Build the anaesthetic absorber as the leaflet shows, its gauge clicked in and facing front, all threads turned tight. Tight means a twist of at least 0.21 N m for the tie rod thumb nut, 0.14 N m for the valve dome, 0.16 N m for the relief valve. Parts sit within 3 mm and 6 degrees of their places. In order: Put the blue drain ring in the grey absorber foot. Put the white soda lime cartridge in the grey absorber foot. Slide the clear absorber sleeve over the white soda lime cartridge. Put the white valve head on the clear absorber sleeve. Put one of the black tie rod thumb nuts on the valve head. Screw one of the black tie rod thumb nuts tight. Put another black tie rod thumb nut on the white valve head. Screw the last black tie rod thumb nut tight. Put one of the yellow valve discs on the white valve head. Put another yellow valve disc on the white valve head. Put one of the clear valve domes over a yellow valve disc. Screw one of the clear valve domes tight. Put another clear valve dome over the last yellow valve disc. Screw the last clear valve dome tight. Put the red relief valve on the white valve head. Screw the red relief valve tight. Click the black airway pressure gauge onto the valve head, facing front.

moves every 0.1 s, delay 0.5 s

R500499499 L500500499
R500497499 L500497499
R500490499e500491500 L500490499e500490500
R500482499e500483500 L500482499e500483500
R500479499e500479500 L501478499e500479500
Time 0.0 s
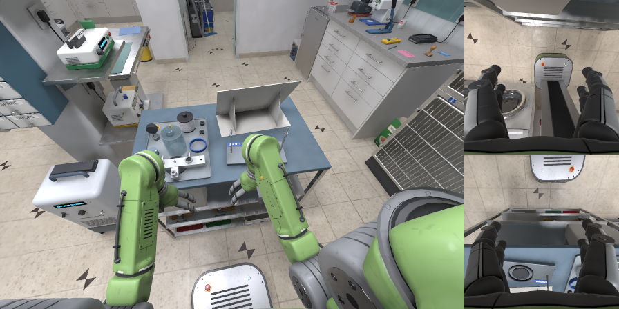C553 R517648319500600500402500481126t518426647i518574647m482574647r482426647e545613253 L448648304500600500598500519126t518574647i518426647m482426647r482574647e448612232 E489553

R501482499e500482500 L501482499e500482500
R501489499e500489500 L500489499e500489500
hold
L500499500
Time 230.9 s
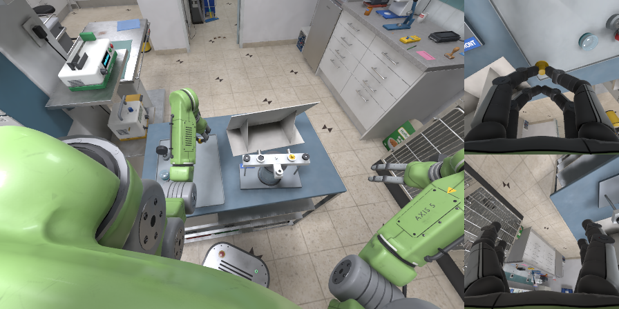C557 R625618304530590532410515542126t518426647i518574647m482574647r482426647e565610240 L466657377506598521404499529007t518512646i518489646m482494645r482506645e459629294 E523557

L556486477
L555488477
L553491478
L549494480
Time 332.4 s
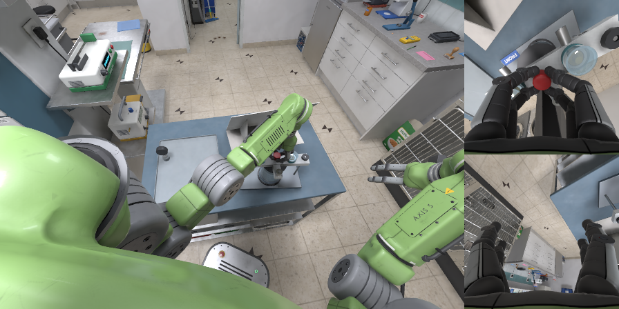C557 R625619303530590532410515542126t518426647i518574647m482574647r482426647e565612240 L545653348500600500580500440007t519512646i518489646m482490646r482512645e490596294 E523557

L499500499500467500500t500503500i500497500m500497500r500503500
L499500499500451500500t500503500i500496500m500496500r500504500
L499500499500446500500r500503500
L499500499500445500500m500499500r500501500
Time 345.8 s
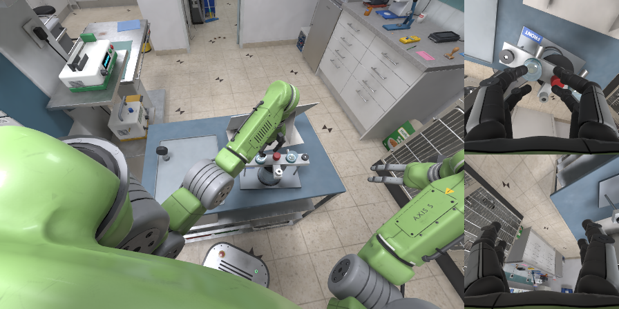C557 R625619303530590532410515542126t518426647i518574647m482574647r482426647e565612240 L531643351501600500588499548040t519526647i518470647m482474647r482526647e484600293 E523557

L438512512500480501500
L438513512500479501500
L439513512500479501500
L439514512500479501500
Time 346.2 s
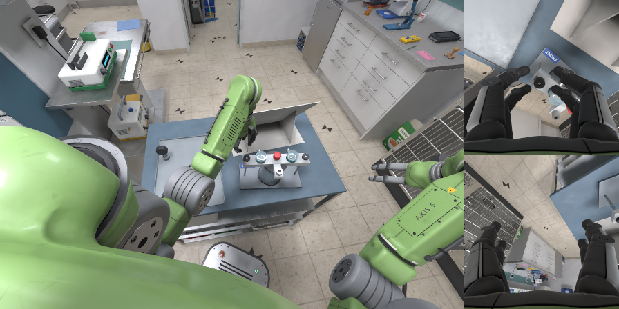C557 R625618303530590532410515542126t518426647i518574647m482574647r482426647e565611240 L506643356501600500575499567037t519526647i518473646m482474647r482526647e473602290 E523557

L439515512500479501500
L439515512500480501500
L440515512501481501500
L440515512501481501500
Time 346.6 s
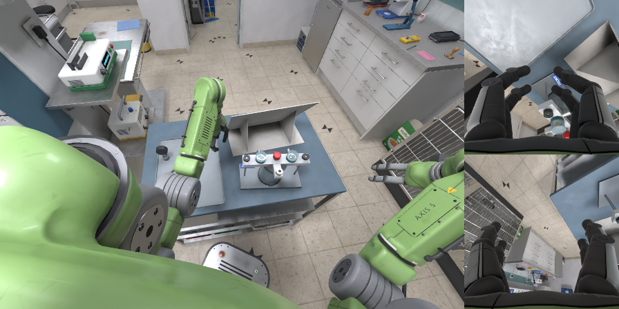C557 R625618303530590532410515542126t518426647i518574647m482574647r482426647e565611240 L480648361501600500552500586037t519526647i518474646m482474647r482526647e465606289 E523557

L440515512500482501500
L441515512500484501500
L443516511501486501500
L448516510501488501500
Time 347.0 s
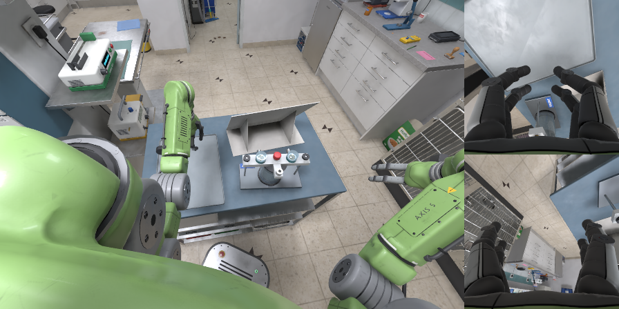C557 R625618303530590532410515542126t518426647i518574647m482574647r482426647e565611240 L455655367501600499525500597037t519526647i518474646m482474647r482526647e458609291 E523557

L456516509501490501500
L465514507501493501500
L476512504
L486509503
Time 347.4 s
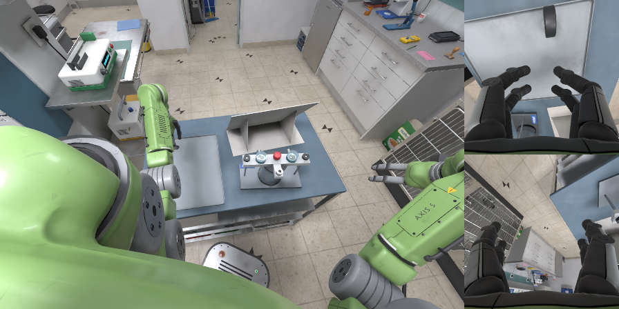C557 R625618303530590532410515542126t518426647i518574647m482574647r482426647e565611240 L430661372501600499500501600037t519526647i518474646m482474647r482526647e450612298 E523557

hold
L500501499
hold
hold
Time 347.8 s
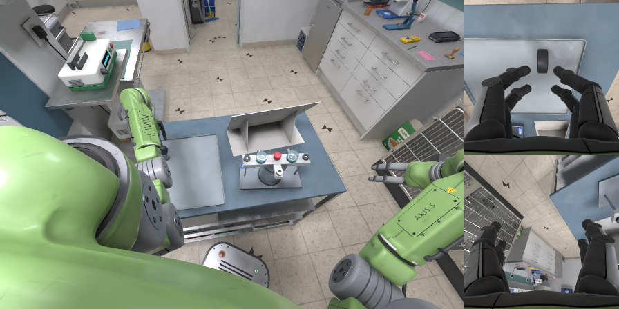C557 R625618303530590532410515542126t518426647i518574647m482574647r482426647e566611240 L413668375501600500487501599037t519526647i518474646m482474647r482526647e442613304 E523557

hold
L500499499
L501499499
L502500499
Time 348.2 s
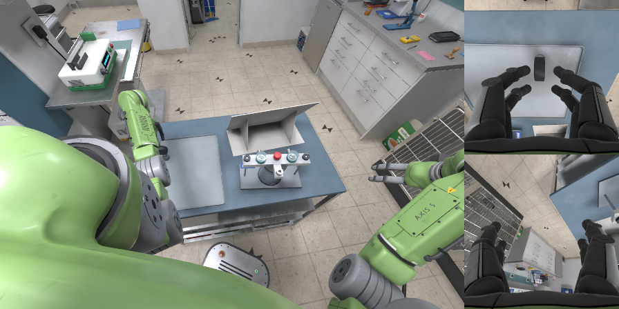C557 R625618303530590532410515542126t518426647i518574647m482574647r482426647e565611240 L410670376501600500487500599037t519526647i518474646m482474647r482526647e440613305 E523557

hold
hold
hold
hold
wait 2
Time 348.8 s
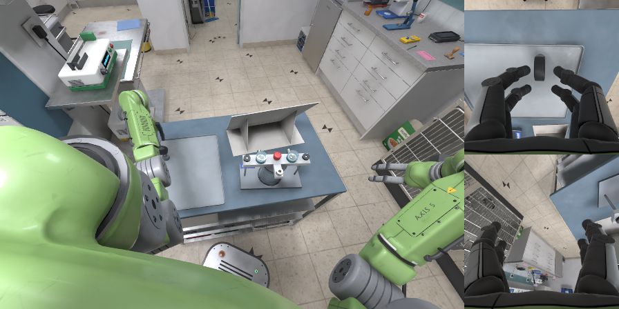C557 R625618303530590532410515542126t518426647i518574647m482574647r482426647e566611240 L411670376500600500487500599037t519526647i518474646m482474647r482526647e440614305 E523557

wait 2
L500504497
L499511495500499500500
L499516495
L500517497
L501515499
L500513499
L500509499
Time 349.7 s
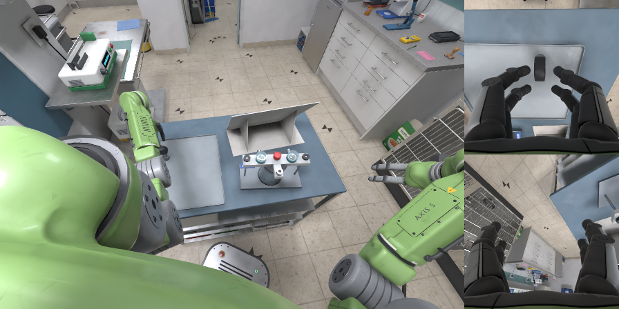C557 R625618303530590532410515542126t518426647i518574647m482574647r482426647e565611240 L411672376500600500487500599037t519526647i518474646m482474647r482526647e440614305 E523557

L500506499
L500505499
L500503499
L501501499
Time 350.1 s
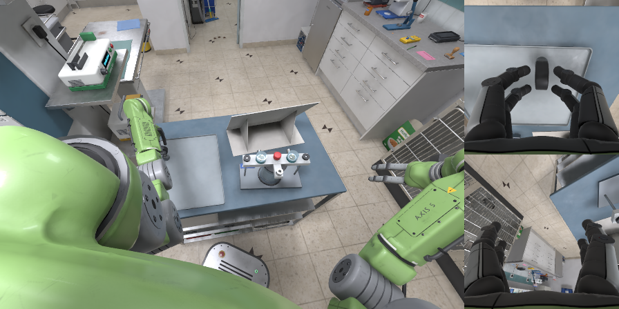C557 R625618303530590532410515542126t518426647i518574647m482574647r482426647e565611240 L411679375500600500486500599037t519526647i518474646m482474647r482526647e441617304 E523557

hold
hold
Lt500497500i500503500m500503500r500497500
Lt500494500i500505500m500505500r500494500
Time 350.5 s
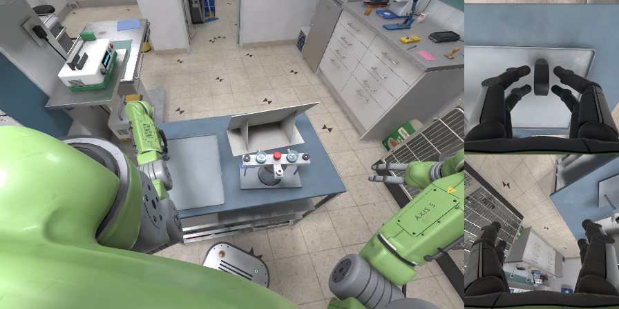C557 R625618303530590532410515542126t518426647i518574647m482574647r482426647e565611240 L410682375500600500486500599037t519526647i518474646m482474647r482526647e441618304 E523557

Lm500505500
Lt500494500i500505500m500505500r500494500
Lt500494500i500505500m500505500r500494500
Lt500494500i500505500m500505500r500494500
Lt500494500i500505500m500505500r500494500
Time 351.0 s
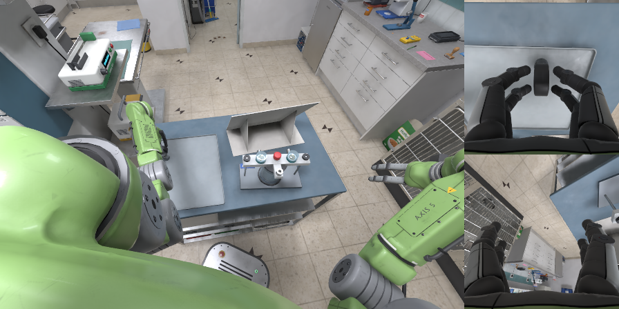C557 R625618303530590532410515542126t518426647i518574647m482574647r482426647e565611240 L411682375500600500486500599034t519525647i518475646m482475647r482525647e441618304 E523557

Lt500491496i500513495m500513495r500487494
Lt500474485i500537478m500537478r500463477
Lt500461471i500553456m500553456r500448455
Lt500458467i500555449m500555449r500446449
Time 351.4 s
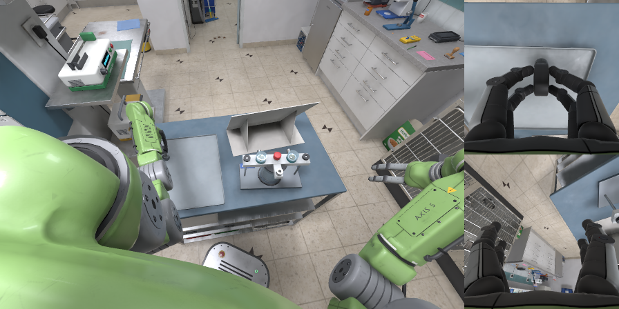C557 R625618303530590532410515542126t518426647i518574647m482574647r482426647e565611240 L411682375500600500486500599021t519517647i518481647m482481647r482518647e441618304 E523557

Lt500459468i500555450m500555450r500447450
Lt500460469r500447452
hold
Lt499461470
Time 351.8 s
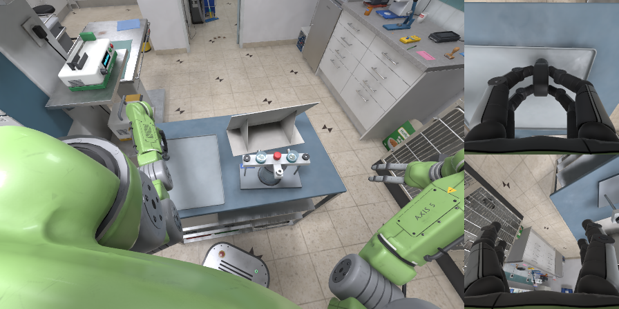C557 R625618303530590532410515542126t518426647i518574647m482574647r482426647e565611240 L411682375500600500486500599016t519514646i518483646m482483646r482515646e441618304 E523557

L500497499
L500488499
L501479498
L509476497
L520479496
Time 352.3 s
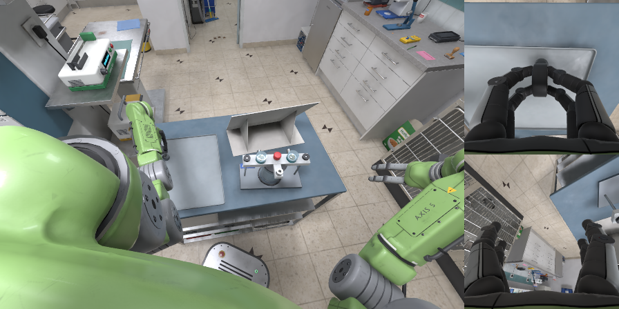C557 R625618303530590532410515542126t518426647i518574647m482574647r482426647e565611240 L411682375500600500486500599015t519513645i518482646m482483646r482514645e441618304 E523557

L534478496
L546476494
L554475493
L558475493
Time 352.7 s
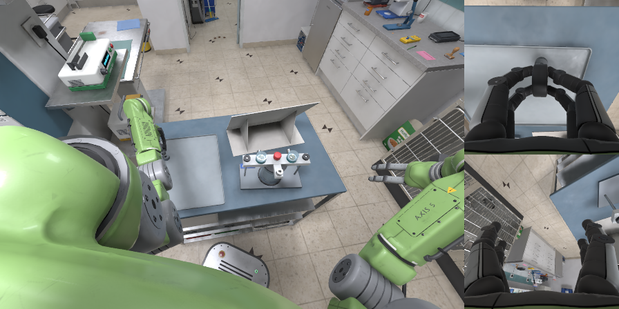C557 R625618303530590532410515542126t518426647i518574647m482574647r482426647e566611240 L411677375500600500486500599015t518513645i518482646m482483646r482514645e441617304 E523557

L560476493
L560477492
L561477492
L561478493
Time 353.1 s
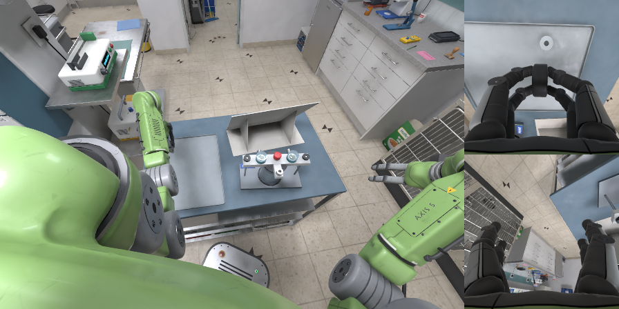C557 R625618303530590532410515542126t518426647i518574647m482574647r482426647e566611240 L426668373500600501486499599015t518513645i518482646m482483646r482514645e447616300 E523557

L561478493499501499500
L561478493e519485502
L560478492500501499500i500556449m500555449r500448453
L560478492500502499500
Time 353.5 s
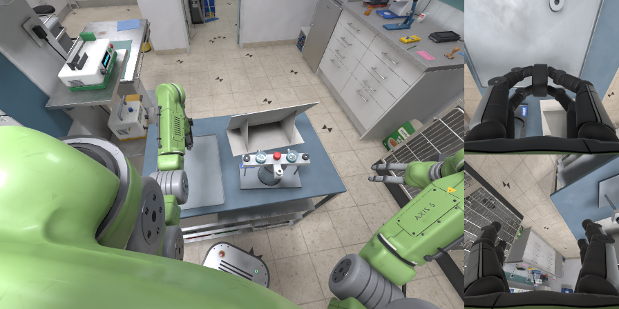C557 R625618303530590532410515542126t518426647i518574647m482574647r482426647e565611240 L451658371500600501486499599015t518513645i518482646m482483646r482514645e455614296 E523557

L560479491
L560478491500502499500
L559478491500502499500
L559478490500502499500
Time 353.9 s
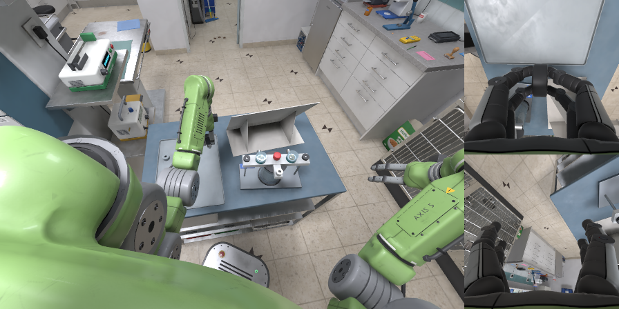C557 R625619303530590532410515542126t518426647i518574647m482574647r482426647e565612240 L476650368500600500487500599015t518513645i518482646m482483646r482514645e463611295 E523557

L559478488500502499500
L559478487
L557478485500502499500
L556478482
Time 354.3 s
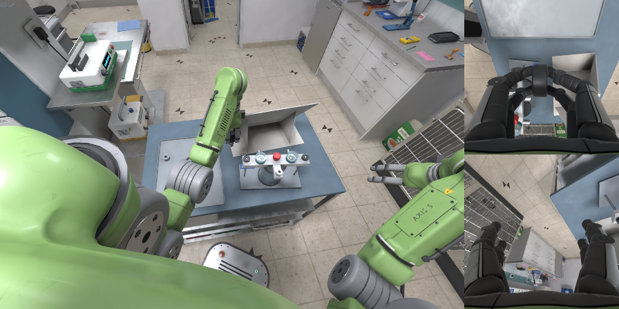C557 R625619303530590532410515542126t518426647i518574647m482574647r482426647e565611240 L502641365500600500490500600015t518513645i518482646m482483646r482514645e472605297 E523557

L551479479500502499500
L544481476
L531486472500501499500t501461471r500448454
L519490468500501499500
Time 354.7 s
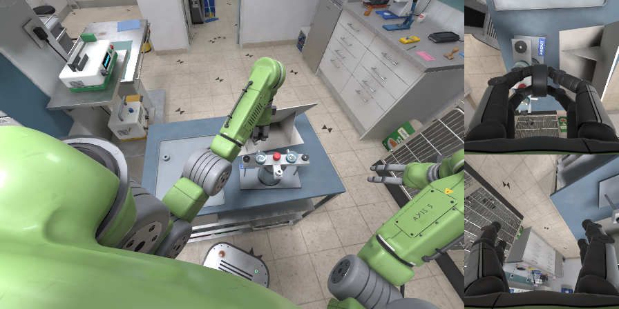C557 R625619303530590532410515542126t518426647i518574647m482574647r482426647e565611240 L527633360500600500492500600015t518513645i518482646m482483646r482514645e483598300 E523557

L506498462
L499505459500501499500
L496516466
L497523477
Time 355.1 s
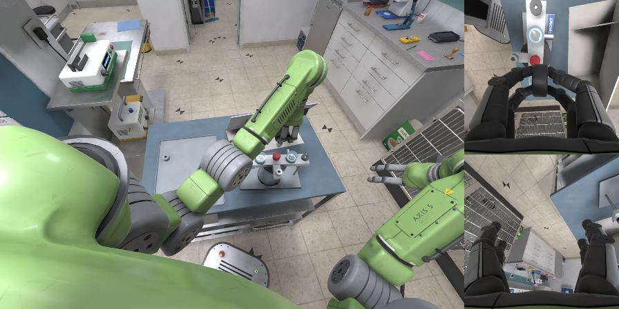C557 R625619303530590532410515542126t518426647i518574647m482574647r482426647e564611240 L547625351500600500495500600015t518513645i518482646m482483646r482514645e495591301 E523557

L498524488
L499518496
L499509499
Le497487498
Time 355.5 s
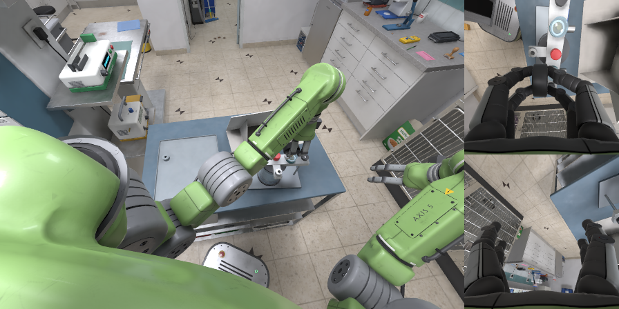C557 R625619303530590532410515542126t518426647i518574647m482574647r482426647e564611240 L551625336501600501496499600015t519513645i518482646m482483645r482514645e494591292 E523557

L498499499
hold
hold
hold
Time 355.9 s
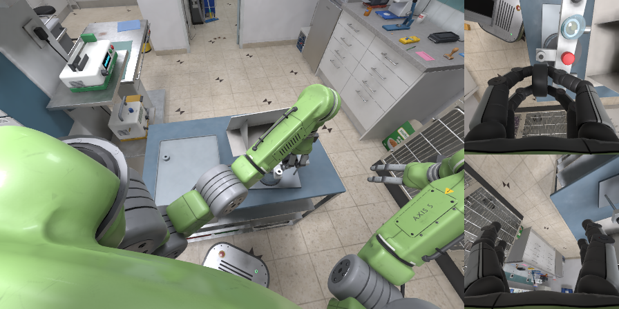C557 R625619304530590532410515542126t518426647i518574647m482574647r482426647e565611240 L551634332501600500496500600015t519513645i518482646m482483645r482514645e492599288 E523557

hold
hold
Lt499461472i500556448r500448455
hold
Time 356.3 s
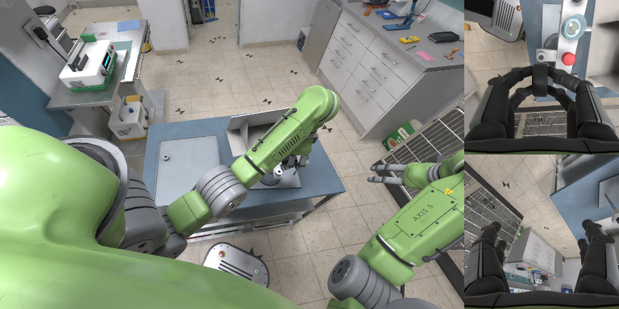C557 R625619303530590532410515542126t518426647i518574647m482574647r482426647e565611240 L551634331501600500496500600015t519513645i518482646m482483645r482514645e492600288 E523557

L496499499
L494500499500501500500
L493501499499501500500
L493501500499501500500e497497499
L494501500e496496499
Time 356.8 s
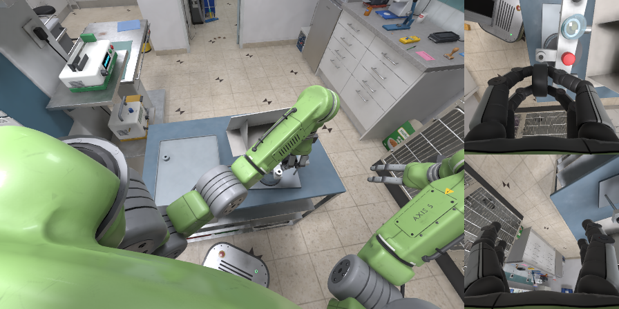C557 R625619303530590532410515542126t518426647i518574647m482574647r482426647e564611240 L551634332501600500496500600015t519513645i518482646m482483645r482514645e492599288 E523557

L494501499499501500500
L494502499
L495504499
L496504499500501500500
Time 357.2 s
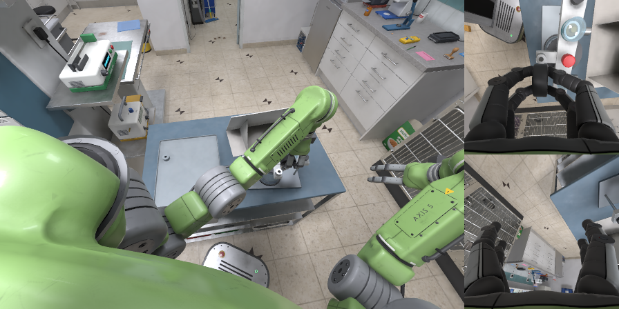C557 R625619303530590532410515542126t518426647i518574647m482574647r482426647e565611240 L549634332501600500497501600015t519513645i518483645m482483645r482514645e491600288 E523557

L497504499
L498504499
L499505499
L499505499
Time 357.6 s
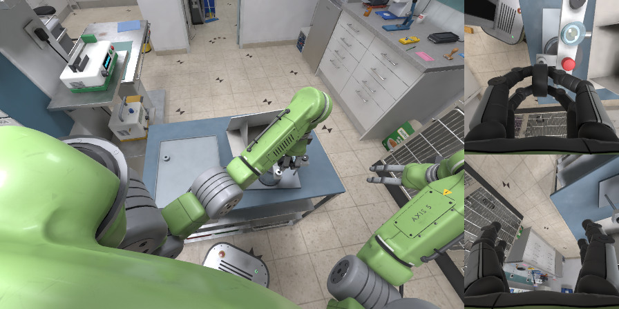C557 R625620303530590532410515542126t518426647i518574647m482574647r482426647e564612240 L547636332501600498498502600015t519513645i518483645m482483645r482514645e489600287 E523557

L499504499e499499500
L498504500
L498504499
L499504499
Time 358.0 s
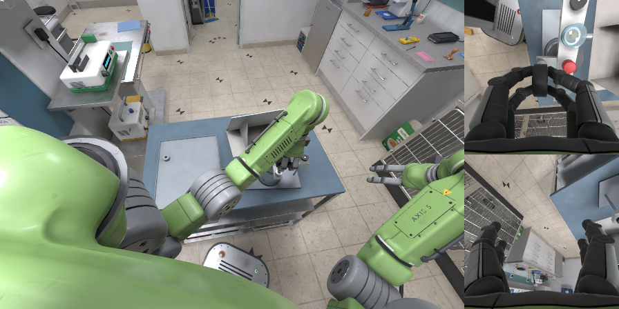C557 R625620303530590532410515542126t518426647i518574647m482574647r482426647e564612240 L546638332501600498499502600015t519513645i518483645m482483645r482514645e489601287 E523557

hold
L499500500
L498499500500500500500
hold
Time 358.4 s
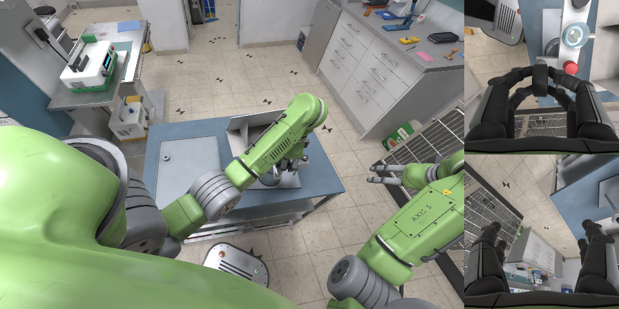C557 R625620303530590532410515542126t518426647i518574647m482574647r482426647e564612240 L546641332501600498499502600015t519513645i518483645m482483645r482514645e488602287 E523557

L499500499
hold
hold
hold
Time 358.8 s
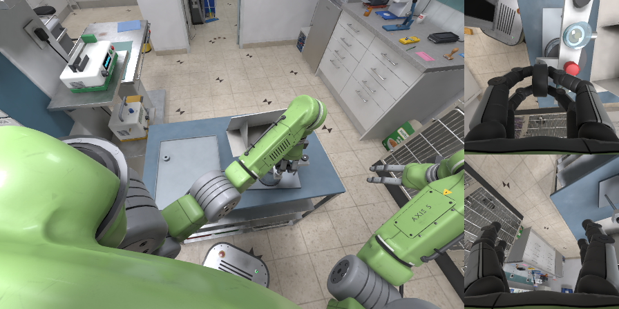C557 R625620303530590532410515542126t518426647i518574647m482574647r482426647e564612240 L546642331501600498499502600015t519513645i518483645m482483645r482514645e488603287 E523557

hold
Lt500461472i500555447m500555448r500448456
hold
L498501500
L498503500
L498505499
L498507499e499500499
L498509499
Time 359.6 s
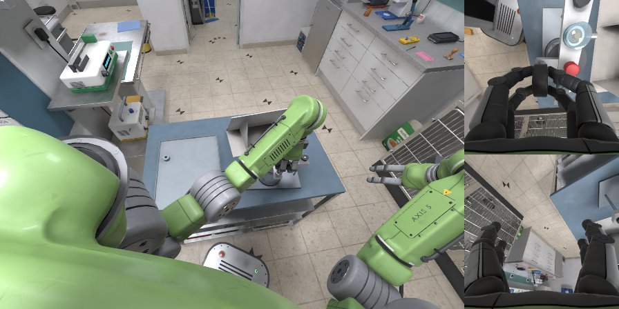C557 R625620303530590532410515542126t518426647i518574647m482574647r482426647e564612240 L546642331501600498499502600015t519513645i518483645m482483645r482514645e488603287 E523557

L498511499i500555449m500554449
L499513500
L498514500t500460469i500555453m500554452r500447451
L498515500
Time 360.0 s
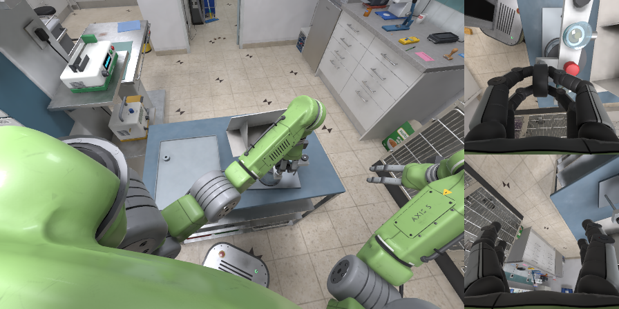C557 R625620304530590532410515542126t518426647i518574647m482574647r482426647e565612240 L546642332501600498499502600014t519513645i518483645m482484645r482514645e489603287 E523557

hold
hold
L498511500
L498507500
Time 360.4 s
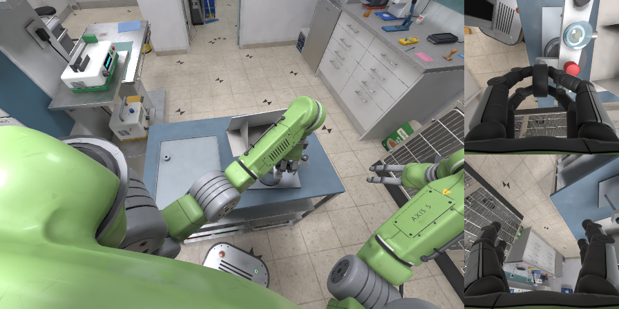C557 R625620304530590532410515542126t518426647i518574647m482574647r482426647e565612241 L547643333501600499499501600014t519513645i518483645m482484645r482514645e489603288 E523557

L498503500
L498499499
L498498499
L498497500
L498496499
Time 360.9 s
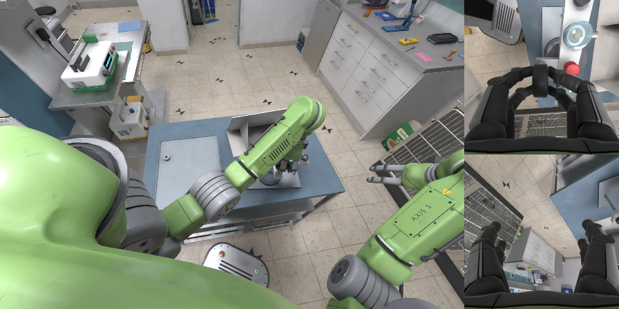C557 R625620304530590532410515542126t518426647i518574647m482574647r482426647e565612241 L547643332501600498499502600014t519513644i518483645m482484645r482514645e489603288 E523557

L498495499
hold
L498494500
hold
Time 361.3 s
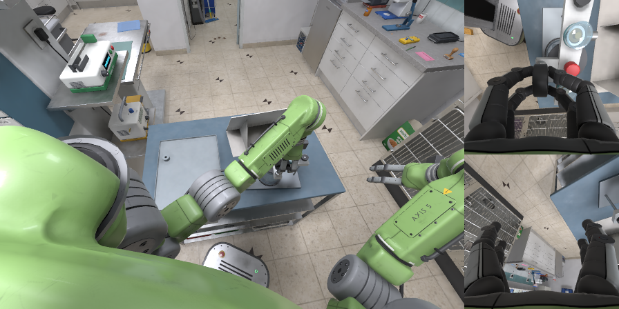C557 R625620304530590532410515542126t518426647i518574647m482574647r482426647e564612240 L546642331501600498499502600015t519513644i518483645m482484645r482514645e488602286 E523557

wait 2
L498495500
L498497500t499468480i500546468m500546468r500455467
Lt500488495i500519493m500519493r500482493
Lt500501500i500500501m500500501r500500501
Lt500501500i500499500m500499500r500501500
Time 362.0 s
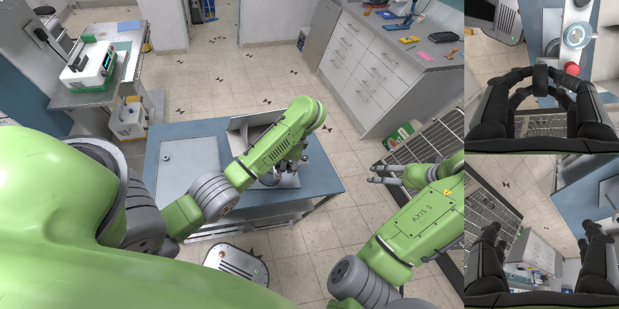C557 R625620303530590532410515542126t518426647i518574647m482574647r482426647e564612239 L546642331500600498499502600015t519513644i518483645m482484645r482514645e487602286 E523557

Lt500501499i500499499m500499499r500501499
Lt500501499i500499499m500499499r500501499
Lt500506500i500496499m500496499r500507499
Lt500508501i500494500m500494500r500508500
Lt500507502r500507501
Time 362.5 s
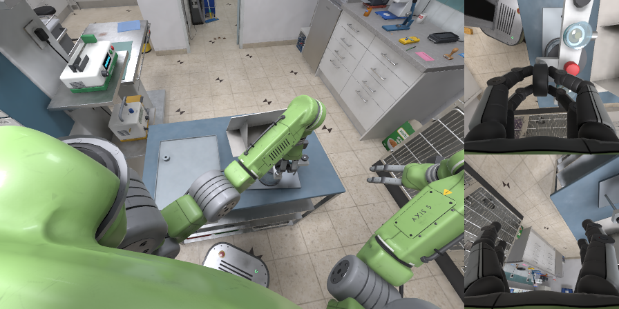C557 R625620303530590532410515542126t518426647i518574647m482574647r482426647e564612240 L546642332501600498499502600019t519515645i518481646m482482647r482516646e488602287 E523557

Lt500505502i500498501r500504501
hold
Lr500502500
hold
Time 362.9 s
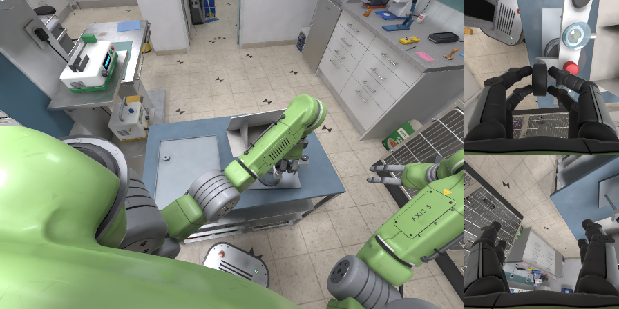C557 R625620303530590532410515542126t518426647i518574647m482574647r482426647e564612240 L546642332501600498499502600026t519519645i518477646m482478646r482520645e488602287 E523557

hold
hold
hold
L497499499
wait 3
L506491499
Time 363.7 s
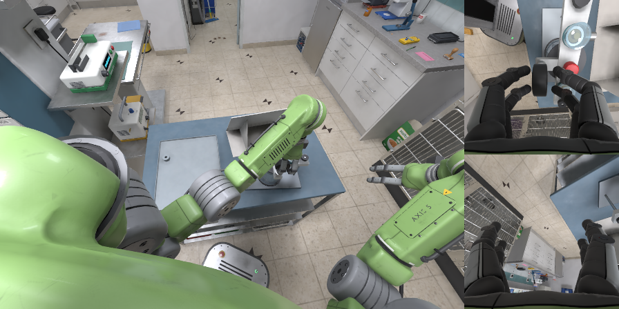C557 R625620303530590532410515542126t518426647i518574647m482574647r482426647e564612240 L546642332501600498499502600035t519525647i518474646m482474646r482526646e488602287 E523557

L515483498
L529479497
L539482497e530478510
L546485497e535479511
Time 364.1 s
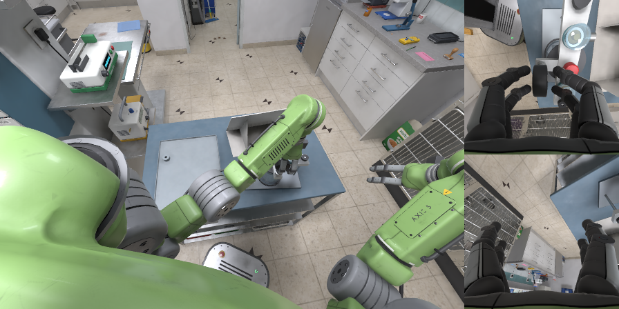C557 R625620303530590532410515542126t518426647i518574647m482574647r482426647e564612240 L546642332501600498499502600035t519525647i518474646m482474646r482526646e488602286 E523557

L546488496e536483510
L540493496
L532498496
L521504497
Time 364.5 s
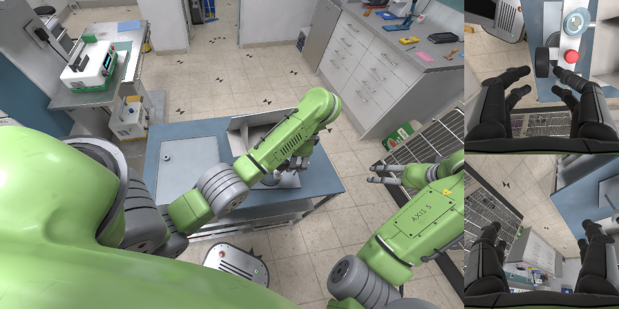C557 R625620303530590532410515542126t518426647i518574647m482574647r482426647e565612240 L555636331500600498499502600035t519525647i518474646m482474646r482526646e493597289 E523557

L512508498
L504506499
hold
L498500500
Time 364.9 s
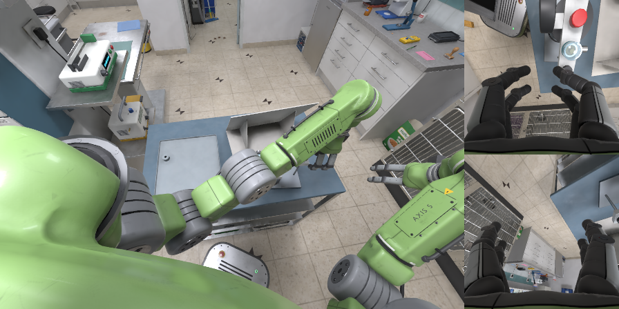C557 R625620303530590532410515542126t518426647i518574647m482574647r482426647e564612240 L572631330499600498499502600035t519525647i518474646m482474646r482526646e507589292 E523557

hold
hold
hold
hold
